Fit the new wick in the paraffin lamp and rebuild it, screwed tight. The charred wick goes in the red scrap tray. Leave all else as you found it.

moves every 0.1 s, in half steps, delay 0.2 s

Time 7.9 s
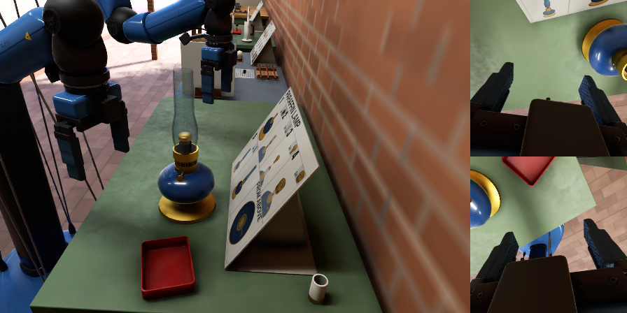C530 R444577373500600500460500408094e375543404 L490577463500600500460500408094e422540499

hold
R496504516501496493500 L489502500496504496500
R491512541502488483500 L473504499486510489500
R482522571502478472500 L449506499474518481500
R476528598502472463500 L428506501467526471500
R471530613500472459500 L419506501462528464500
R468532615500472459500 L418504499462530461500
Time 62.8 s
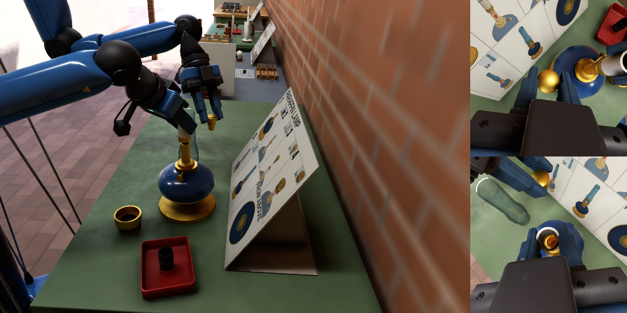C530 R475581422540574555580501441028e376551366 L488585439531582451416500447030e391550470

R500506500 L500500500
R500510500
R500510500
R500510500
R500510500
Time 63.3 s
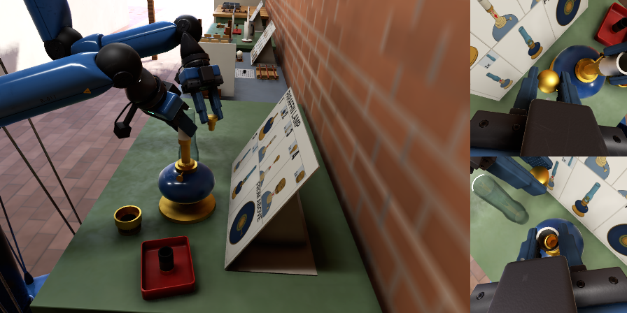C530 R475583423540575553581500441028e376551366 L488585439531582451416500447030e391550470

R500514500
R500512500
R500510500
R499508499
R499508499
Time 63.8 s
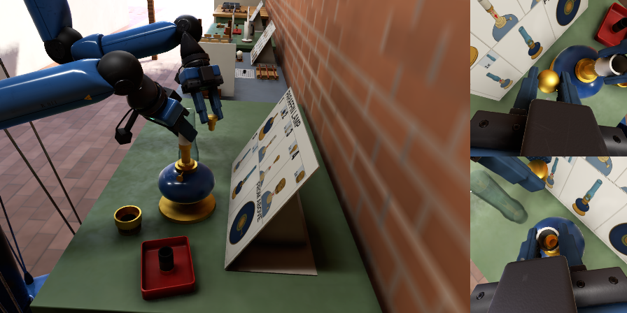C530 R475586423540575553580500441028e376551366 L488585439531582451416500447030e391550470

R500510500
R499512501
R499510501
R499510499
R499510499
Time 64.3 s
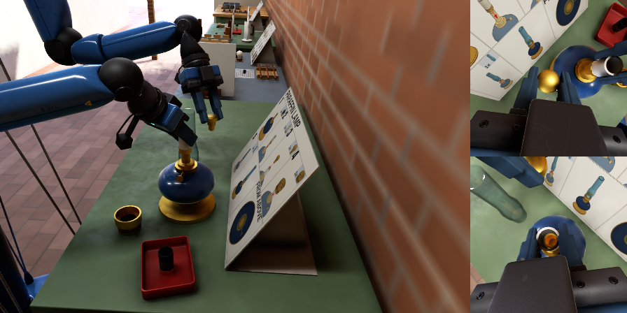C530 R475589423540575553580499441028e376551366 L488585439531582451416500447030e391550470

R500510500
R500510500
R500510500
R500510500
R499510499
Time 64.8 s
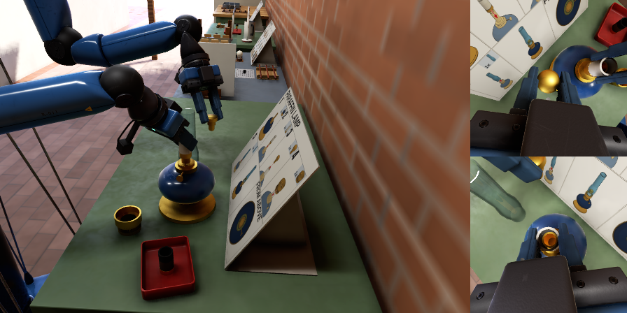C530 R475592423540575553580500441028e376551366 L488585439531582451416500447030e391550470

R499510499
R500510500
R500510500
R499508501
hold
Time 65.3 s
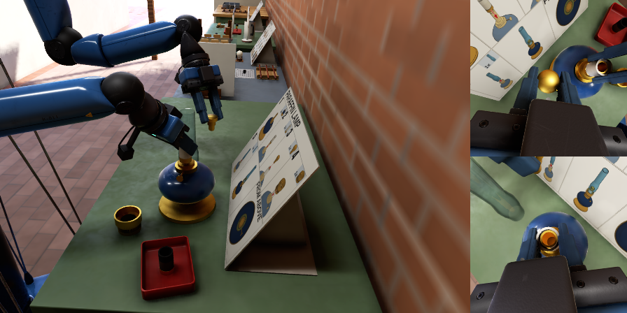C530 R475595422540575553580500441028e375551366 L488585440531582451416500447030e391550470

R499502499
hold
hold
R499502499500500500524
hold
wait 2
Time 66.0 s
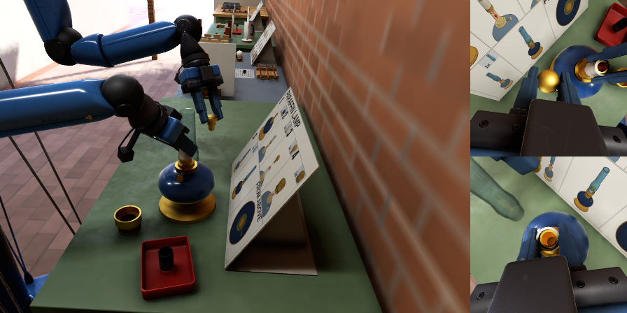C530 R475596423540574554580500441028e375551366 L488585440531582451416500447030e391550470

hold
hold
hold
hold
R499494499
R494486492
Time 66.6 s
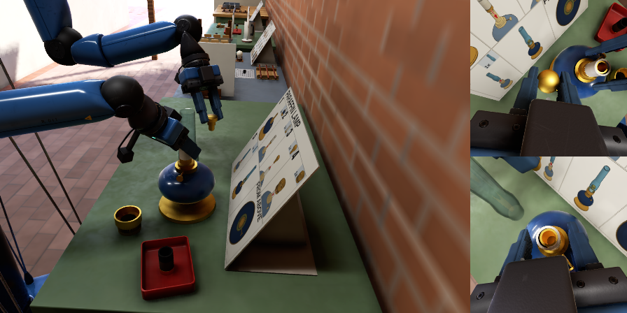C530 R475596422540574554580500441052e375551366 L488585439531582451416500447030e391550470

R487476482
R481464474
R471466464490494502530 L493494493500496500500
R459486459472482504500 L482484478501488499500
R448514453458472507500 L469478457503478497500
